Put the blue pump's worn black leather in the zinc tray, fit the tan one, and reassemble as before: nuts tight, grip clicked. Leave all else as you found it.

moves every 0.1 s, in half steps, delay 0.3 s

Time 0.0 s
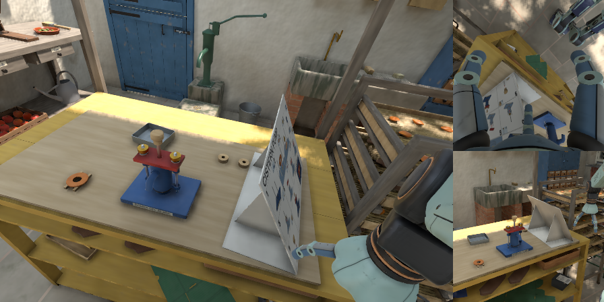C539 R554596279501600501400501497142t500418647i571541647m429541647e500493223

hold
R500496500
R500484500e500484500
R500468502e502466500
R499454504e500456498
R500448502500500500500e499456496
R502450500e499454496
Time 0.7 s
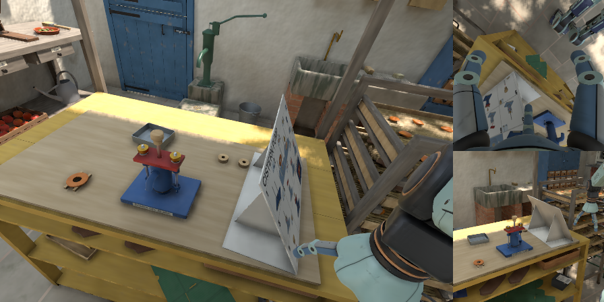C539 R554593278501600501400501497142t500418647i571541647m429541647e500491222

R500454500e502454500
R500458502e502454500
R499462504e504454501
R500462502e506454503
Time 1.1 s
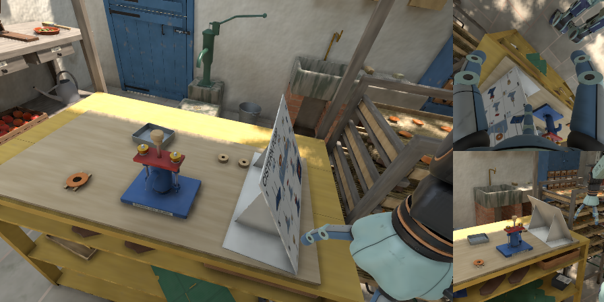C539 R554582279501600501400501497142t500418647i571541647m429541647e500481222

R500462500e506452501
R500472498500500500500e507454503
R501484496e509460506
R501496496
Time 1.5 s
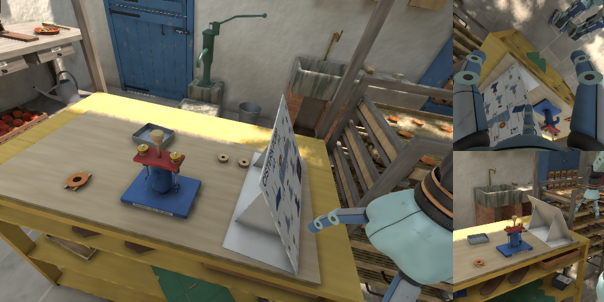C539 R554573279501600501400501497142t500418647i571541647m429541647e501471222

R499502496498500500500
hold
hold
hold
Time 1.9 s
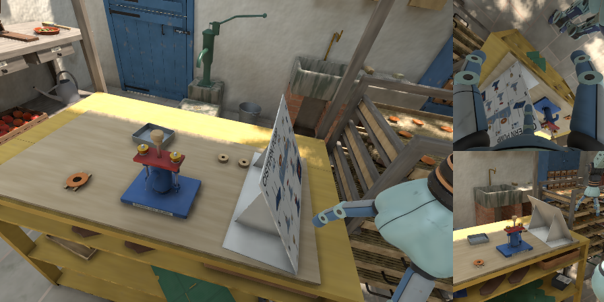C539 R554570279500600501400501497142t500418647i571541647m429541647e502463223

R501472506
R501446504498500502500
R500438498
R500446498
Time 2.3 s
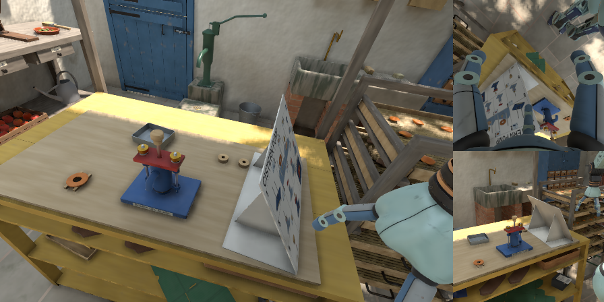C539 R554570278501600501400501497142t500418647i571541647m429541647e502464223

R500468500
R500490502
hold
hold
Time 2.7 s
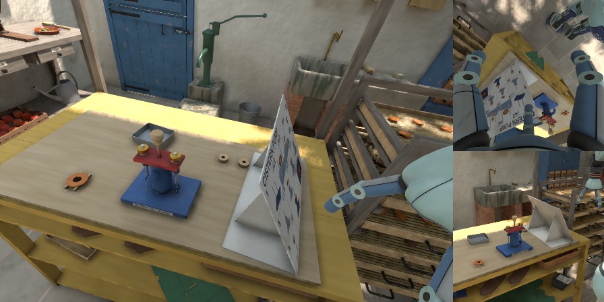C539 R554557278500600500400500497142t500418647i571541647m429541647e499462219

hold
B502503498
B506508494
B511514489
B515519485
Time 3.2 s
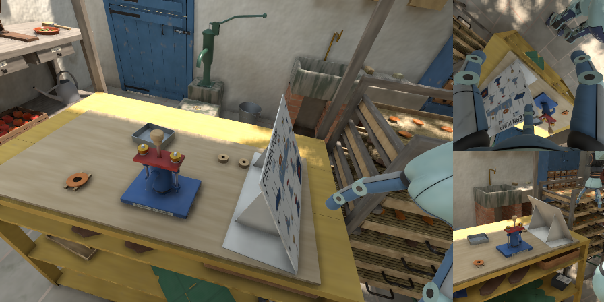C539 R554557278500600500400500497142t500418647i571541647m429541647e499462219

B518523482
B521528479
B524531476
B526533474
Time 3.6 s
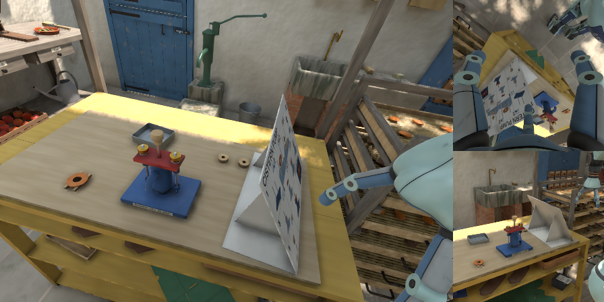C539 R550557280500600500400500500142t500418647i571541647m429541647e494462223

B526534474
B527534473
B527533473
B525532474
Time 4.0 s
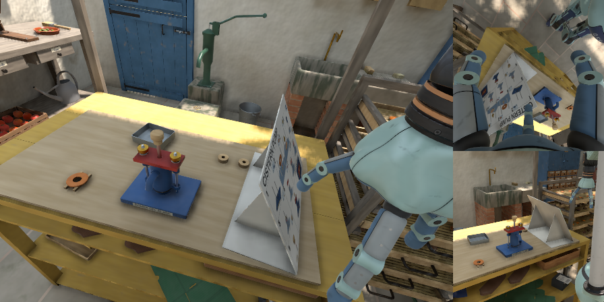C539 R542557286500600500400500507142t500418647i571541647m429541647e482462232

B523530477
B521528479
B518524482
B515518485
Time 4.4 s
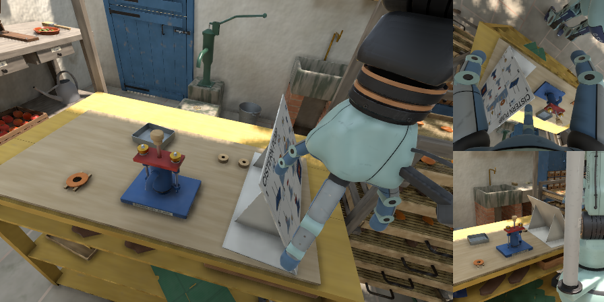C539 R534557293500600500401500515142t500418647i571541647m429541647e469462244

B511513489
B506508494
hold
hold
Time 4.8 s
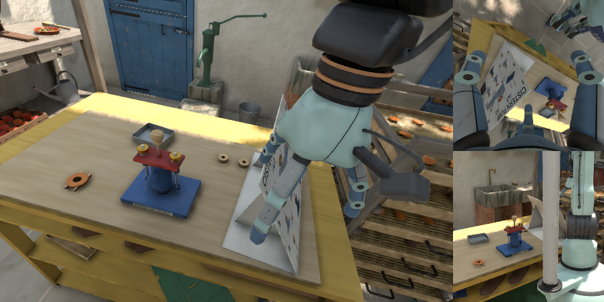C539 R528557298500600500402500521142t500418647i571541647m429541647e461462253

hold
hold
hold
hold
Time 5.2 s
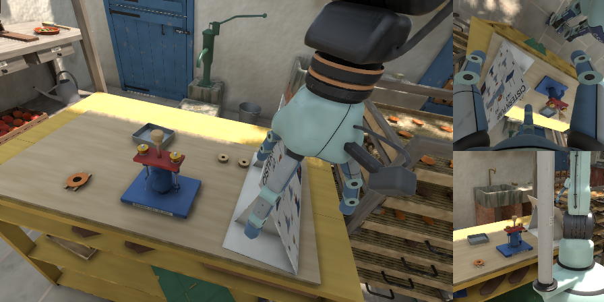C539 R527557299500600500402500522142t500418647i571541647m429541647e459462255

hold
R498500502t500501500i499500500m501500500
R479500516500508500500t500512500i490494500m510494500
R455498534500516500500i490494500
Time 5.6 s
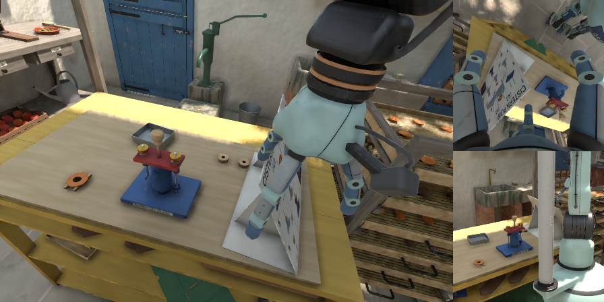C539 R527557299500600500402500522142t500418647i571541647m429541647e459462255

R434498548500522500500t500510499i491495499m509495499
R424498559500526500500t500507499i491495499m509495499
R417498564500528500500t500506500i490494500m510495500
R415498563500528500500t500505500i496497500m504497500
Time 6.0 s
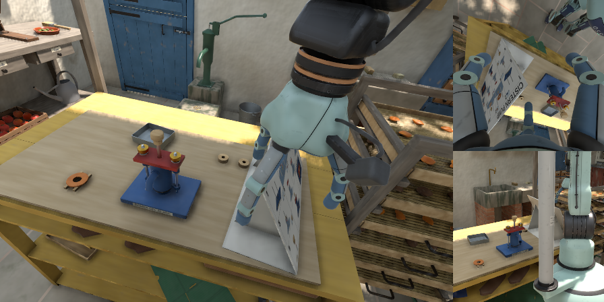C539 R522557303500600500404500528128t500428647i562536647m438536647e457462255

R417496564502528500500t500506500i496498500m504498500
R414496565502530500500t500499500i496498500m504497500
R414498565502530502500t500507501i482490499m517490499
R416498566500528502500t500503500i499500500m501500500
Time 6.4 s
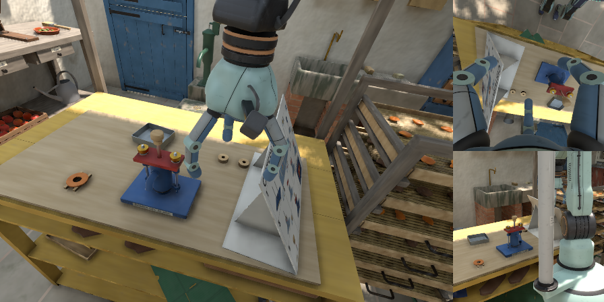C539 R504556316501600499412501547107t500436647i552530647m447531647e452461254

R416498566500528500500t500509500i495497500m506497500
R414498565502530500500t500500499i508504500m493504500
R419498562502528502500
R423498561502526502500t500497500m494503500
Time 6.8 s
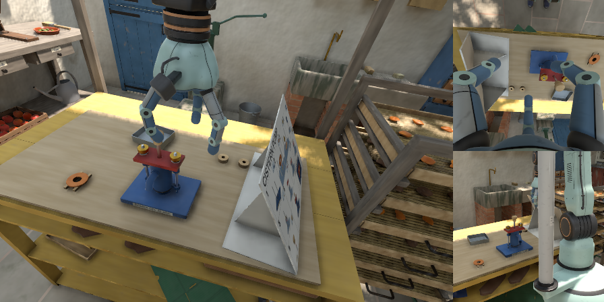C539 R485556330501600499424501565088t500442647i542525646m457525646e451462257

R438498549502522502500
R454498536502516500500i501501500
R474500519502508500500
R490500508
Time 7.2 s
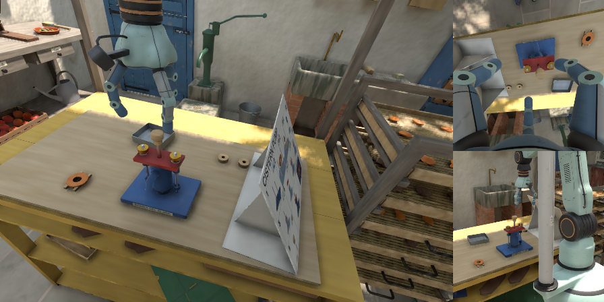C539 R467555344501600499440501580098t500442646i549528647m451528647e449463264

hold
hold
hold
hold
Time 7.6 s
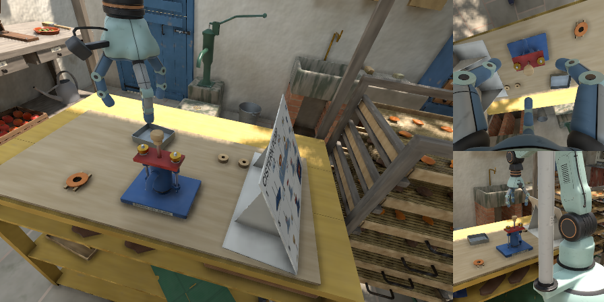C539 R460555349501600500446500584100t500442647i550529647m450529647e448464267

hold
R497506506500512500500t500513500i490494500m510494500
R491514513500522500500
R488520518500528500500i490494500m510494500
R488524520500534500500t500510500i490494500m510494500
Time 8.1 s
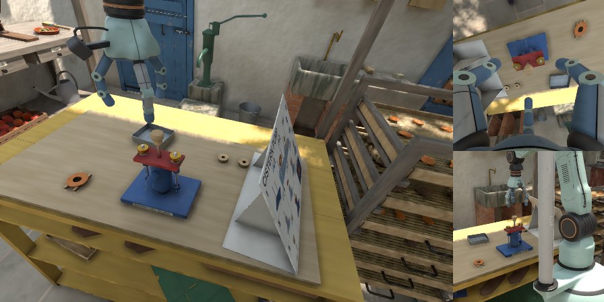C539 R460555349500600500446500584100t500442647i550529647m450529647e448464267

R488524522500536500500t500511500i490494500m511494500
R486524522500536500500t500512500i489494500m511494500
R486526522500536500500t500511500i489494500m510494500
R486528520500536500500t500507498i491495497m509495497
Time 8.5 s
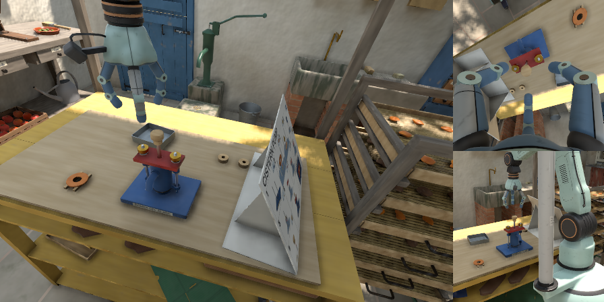C539 R458559352500600500465500594072t500456647i538522647m462522647e448466272

R488532518500530500500t500504500i497498500m504498500
R491538515502524500500t500508498i491495497m509495497
R495556507502514500500t500517494i480489491m520489491
R497566504500506500500t500504499i494497499m506497499
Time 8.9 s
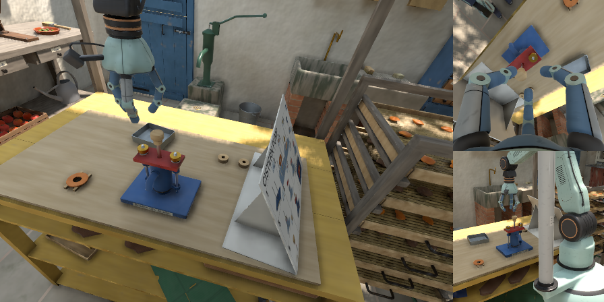C539 R455565357500600499492501600043t500470646i525515646m475515646e448468278

R500566500500502500500t500493503i508504504m492505504
R500554500t500489504i513507506
R500530498
R500512500
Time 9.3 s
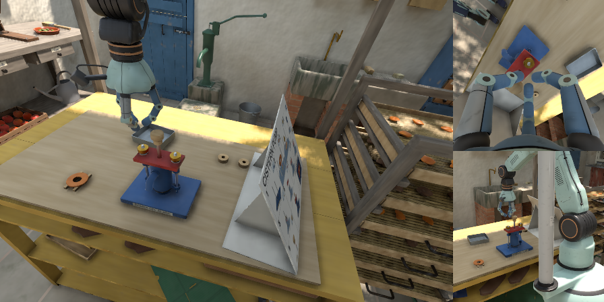C539 R454576359500600499504501600013t500483642i512507641m489507641e448471284

R500502500
hold
hold
hold
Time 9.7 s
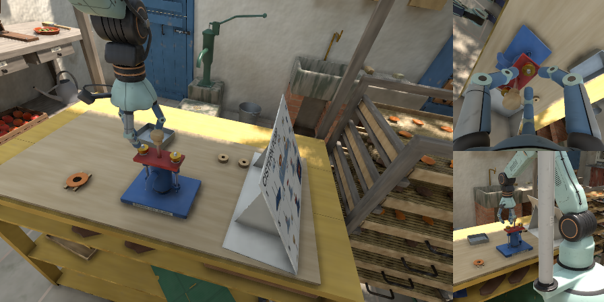C539 R454584359500600500505500600039t500472646i524514647m476514647e449473287

hold
R500518498
R498536498502500500500t500506500i494497500m505497500
R498542500t500503500i497498499m503498499
R500536500t500511496i486492494m514491494
R500522500t500505500i495497500m504497500
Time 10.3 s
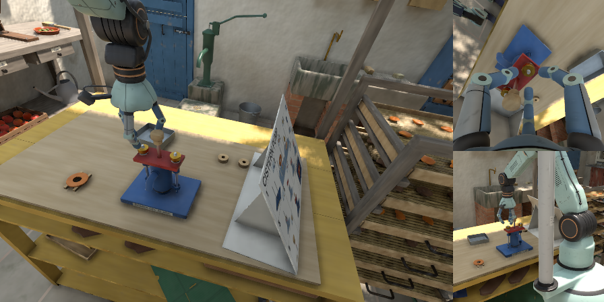C539 R454586359500600500505500600040t500472646i524514647m476514647e449474288

Ri502501501m498501501
Rt500504498i493496497m508497497
Rt500514492i480488487m521489487
Rt500522487i470483479m531483478
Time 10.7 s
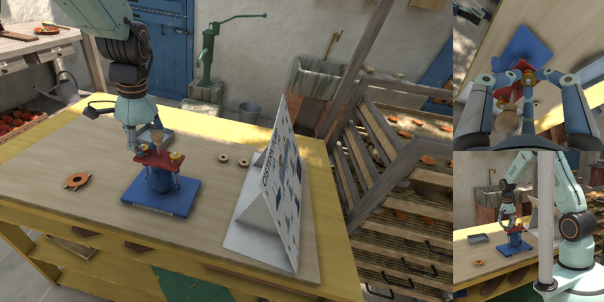C539 R453593359500600501505499600025t500479645i518510645m482510645e449476291

Ri472484480
Rm530485480
hold
R500498498
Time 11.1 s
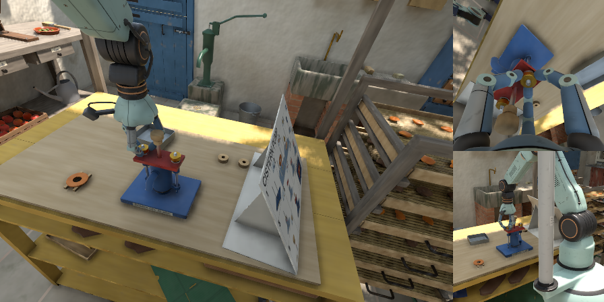C539 R453593359500600501505499600023t500481645i516510645m482509645e449476291

R500496498
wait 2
R500496498500484500500
R500496498500470500500
R500496498500470500500
R500498498500474500500i475481481m532488480
R500498500500476500500
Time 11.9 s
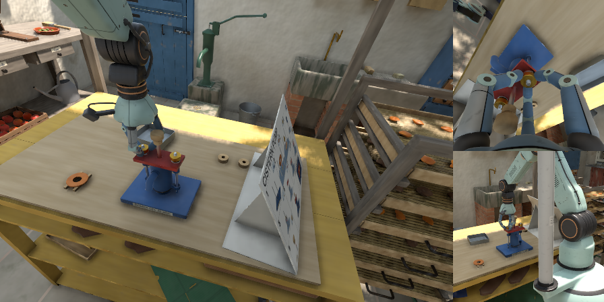C539 R453593359500600501497499600023t500481645i515511645m481508645e449476291

R500496500500478500500i475480481m533490479
R500496500500480500500
R500498500500480500500i475479480m534492479
R500498500500478500500
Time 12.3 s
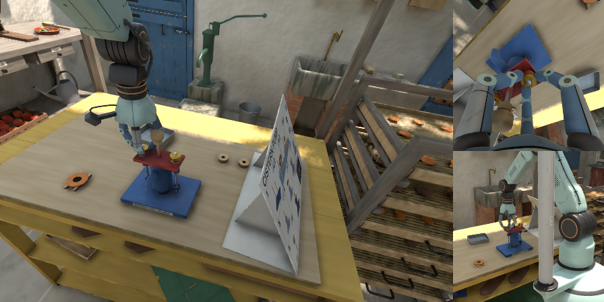C539 R453593359500600501478499597023t500482644i515512645m481506645e449476291

R500498500500478500500i476478480m534493479
R498498498500478500500
R498498498500478500500
R498498500500478500500i477476480m534493479
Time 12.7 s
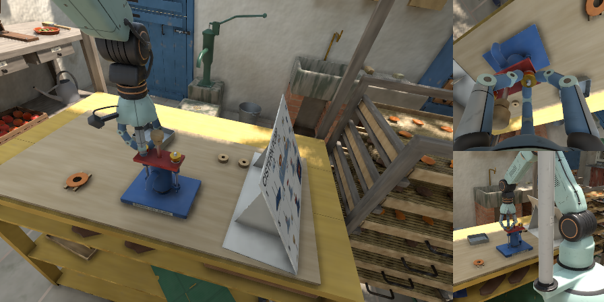C539 R454593359500600501463499593022t500482644i514512645m482507645e449476291

R498498500500478500500
R500498500500478500500i479475480m534494479
R500498500500480500500
R498498500500486500500
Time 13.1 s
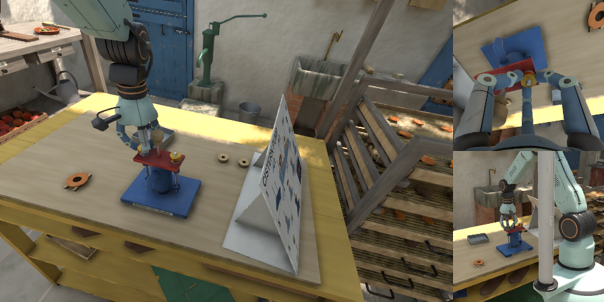C539 R454593359500600501449499586022t500482644i514513644m482507645e449476291

Rt499520489i479474480m534494479
hold
hold
R498498498500506500500t499516492i480485486m523490486
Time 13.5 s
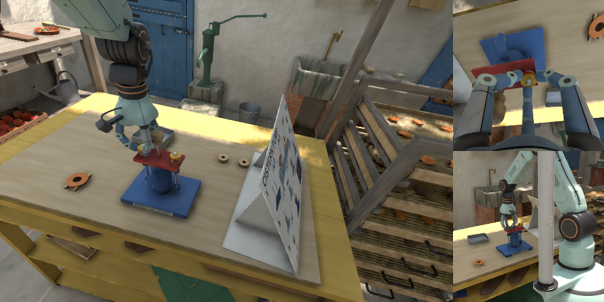C539 R454593359500600501440499580022t500481644i515512645m483509645e449476291

R499498496500518500500t500506498i491496496m506495497
R497498495500540500500t500499500i498503500m496498501
R496498497500560500500t500497500i500504500m494500501
R498500498500568500500t500497500i501504500m495499500
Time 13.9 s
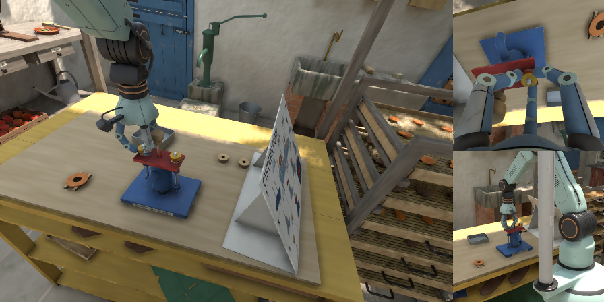C539 R454593359500600501443499582023t500481645i520505645m489515644e449476291

R500500500500566500500t500501500i496501499m500493499
R502500500500550500500t500512496i484492493m514486493
R500500500500532500500t500521490i473486484m526481484
R500500498500516500500t500522488i471485481m528481480
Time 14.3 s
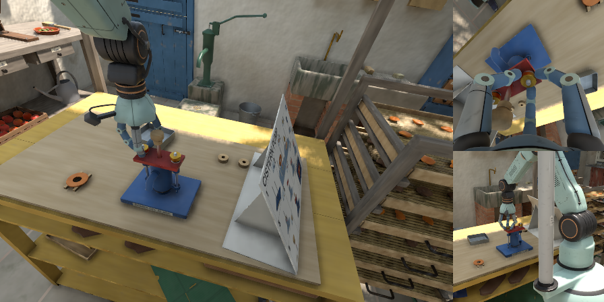C539 R453593359500600501483499599029t500478645i519510645m482515645e449476291

Rt500522488
Ri472488481m526479480
hold
hold
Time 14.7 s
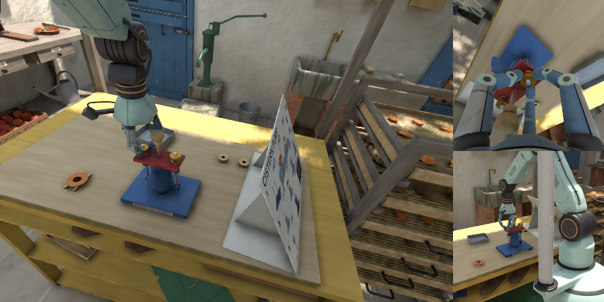C539 R453593359500600501504499600022t500481644i517507644m485514645e449476291

R502500498500484500500
R502500498500470500500i471489482
R502500498500470500500
R502500498500474500500
R500500498500478500500
R500500498500478500500i473485481m528482480
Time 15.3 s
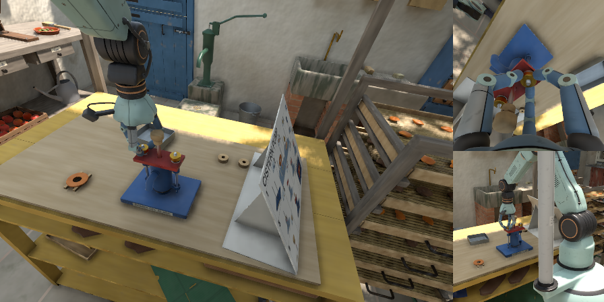C539 R453593359500600501494499600022t500481644i516508644m484512645e449476291

R502500498500478500500
R502500498498478500500i475483482m530484480
R502500498498478500500
R502500498500478502500m531485480
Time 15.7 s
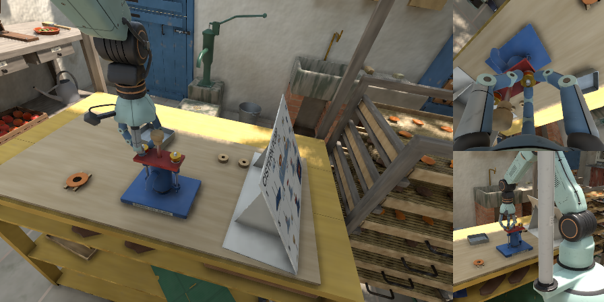C539 R453593359500600501477499597022t500481644i514511644m482510645e449476291

R500500498500478502500
R500500498500476500500
R500500500500478500500
R500500500500478500500
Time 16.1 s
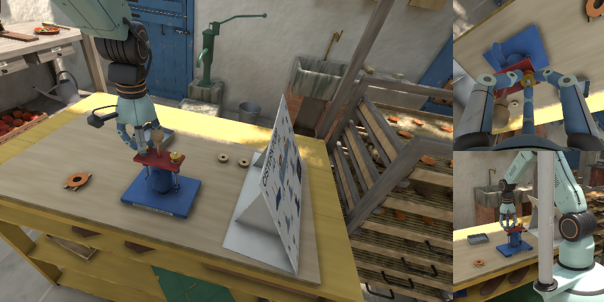C539 R453593359500600501462499592022t500481644i515510644m483510645e449476291

R500500498500478500500t500521489i474483481m530485479
R500500498500480500500
R500500500500488500500
hold
